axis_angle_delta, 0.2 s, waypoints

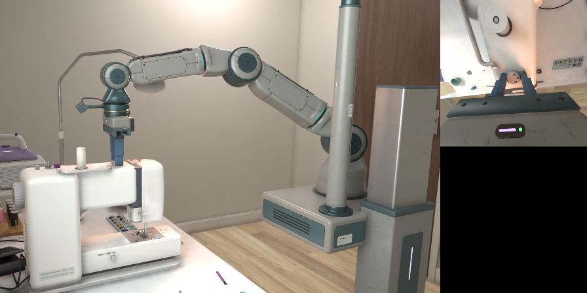R 250 638 310, 1 -1 -100, 100 -5 1, 33. Camera -914 1000 563, 85 -50 -17, -50 -86 2

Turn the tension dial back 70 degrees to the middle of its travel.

position: 0.1 0.0 0.1; rotation: 0.70 0.71 -0.01 0.4; gripper: 4.7
